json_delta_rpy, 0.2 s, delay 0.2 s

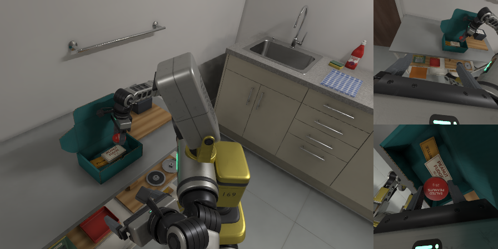R 355 -255 887, 12 7 -99, 50 -87 0, 57. L 235 229 1117, 58 -62 -54, -74 -68 -1, 110. Base. Camera 184 581 1676, -11 -77 -63, -99 4 13

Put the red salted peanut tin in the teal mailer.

{"right": {"grip": 0.43}}
